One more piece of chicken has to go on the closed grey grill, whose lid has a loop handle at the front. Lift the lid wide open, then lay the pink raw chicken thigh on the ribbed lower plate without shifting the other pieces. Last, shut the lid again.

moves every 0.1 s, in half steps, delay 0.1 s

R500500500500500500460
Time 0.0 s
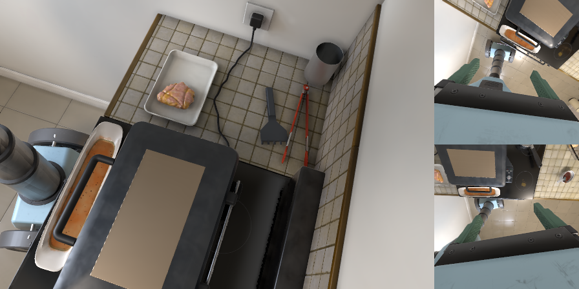C566 R439573235500600500496500400110e374554246 L433580338500600500497500400110e396550398

R496502499499498499460 L503506503
R490508496498492496460 L506516505500502497500
R479516494500484492460 L513532512498502496500
R466528490500476489471 L522548518498502493500
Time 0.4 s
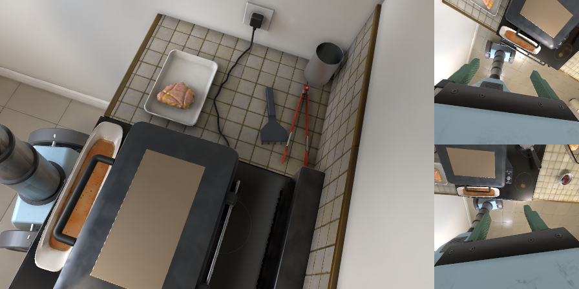C566 R437574234502600500500500400064e372554244 L434582339502600500496500400110e396550399

R460538490498472485500 L528558523500504492500
R460548493499470483500 L529562524500504492500e510506539
R462560497499468483500 L529564524497504492500e510506536
R465572503499468483500 L529566524497504492500e513510536
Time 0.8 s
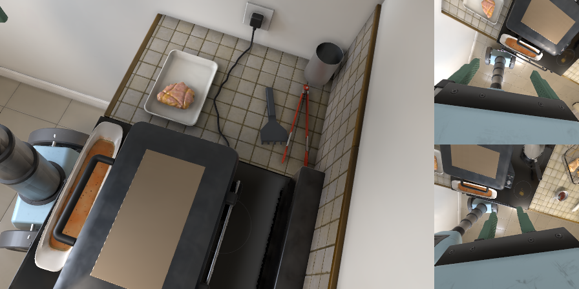C566 R429583232514599501522497402043e356560232 L440595344508600499494499400110e399551407

R469584512502470483500 L529566524500504492500e515512533
R475594521504472484500 L532564524500504492500e515514531
R482600525502474486500 L532564524498504490500e514514529
R488600530502478489500 L529566524498504490500e514516526
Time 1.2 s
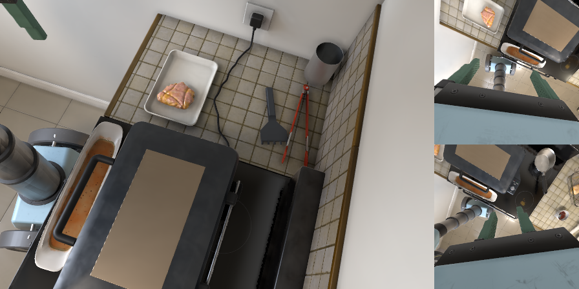C566 R423602235527596506542494410043e345581217 L447610349514599497491499400110e402554415

R496598537503482491500 L529564524498504493500e515516525
R503594541501486493500e560662482 L531562523498504493500e515516522
R509594544501488493500e552644500 L531564523498504490500e515518519
R507596545503490494500e517604508 L531564526498504490500e513520521
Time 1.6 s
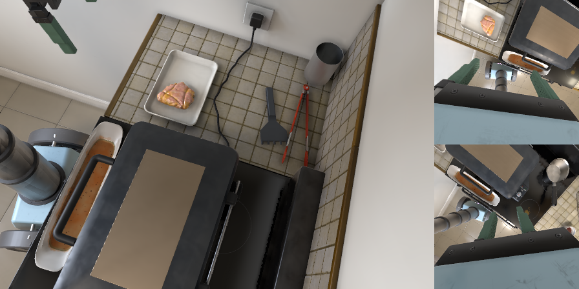C566 R422624244533594511553491416043e352614209 L453624354520598496487498401110e406557420

R506594546501490496500e490564507 L528562526498504490500e516520518
R509592549500492494500e488548508 L528562526498504490500e516520515
R515592552500492494500e493542507 L529566524498504493500e517522514
R518590555500492497500e499528507 L532566524498504493500e525534520
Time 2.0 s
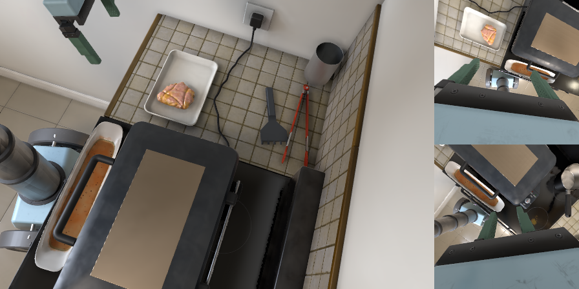C566 R424645255536592514558489419043e353632211 L460638360527596494484498401110e409562424

R519586556497492497500e506510503 L532564524498504490500e528542526
R518584560496492496500e517514505 L529564524498504490500e528550529
R518582560494492495500e534536513 L529564524498504490500e528552529
R521580563493492496500e546556524 L531564523498504490500e526556527
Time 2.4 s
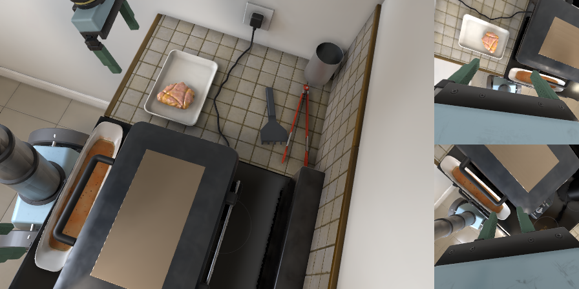C566 R428664267538592513563485423043e354637212 L466653365533594492481498402110e415571430

R522578567490490496500 L531564523500504492500e524556527
R521574569486488495500 L529564524500504492500e521560528
R517568573481486494500 L531564526498504490500e518562528
R514560576477484492500 L531564526497504492500e515566528
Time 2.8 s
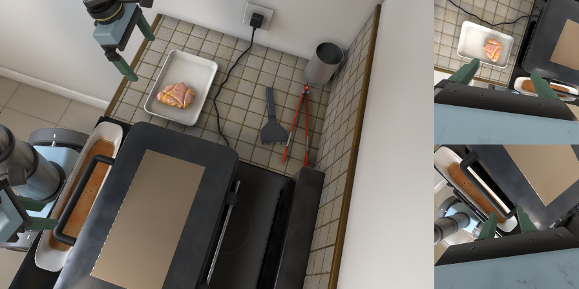C566 R432681282540591508568476431043e366653220 L473667371539592490477499403110e420584436

R512550572473480494500 L529564524497504492500e512564525
R508536565471478493500 L529564524498504490500
R502522557471478493500 L531564523498504490500e508554515
R498512550473478494500 L529564522498504490500e506566517
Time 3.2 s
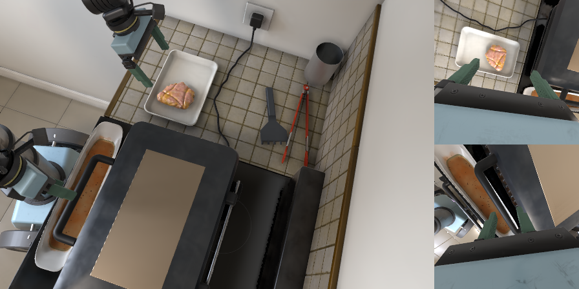C566 R434691298545589496576460449043e379666235 L480681376545589487474499403110e423597441

R496504543473480494500 L528560523498504490500
R497498535477482495500 L525554523498502493500
R495496526481486496500 L520542516500502494500
R495498514487490499500 L513528509
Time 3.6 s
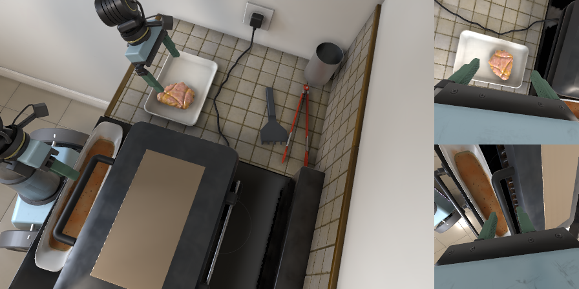C566 R434692307550586486580449469043e388670245 L486694381549586485472500404110e424609444

R497500509494494500500 L504514504500502497500
R500500503 L501504501
hold
hold
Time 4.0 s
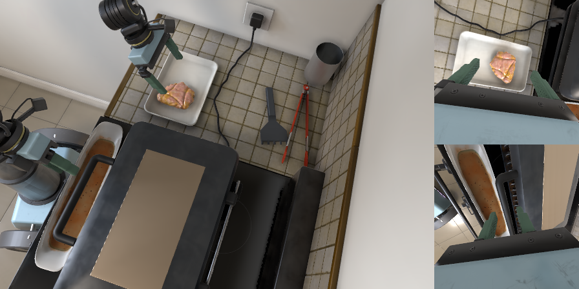C566 R433691308550585484581447475043e391670248 L487697382551585485471500404110e424612444

hold
R507514498 L500500500
R515532495
R525548491
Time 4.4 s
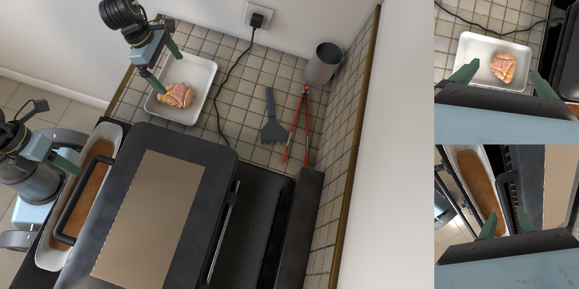C566 R434693308550585484581447474043e390670248 L487697382551585485471500404110e424612444

R531560488
R531558490
R525550493
R518536495
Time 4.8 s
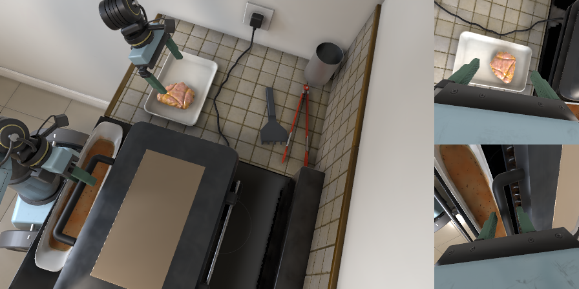C566 R441706306550585484581447475043e387671246 L487697382551585485471500404110e424612444

R510522495
R506508497
R501502499
hold
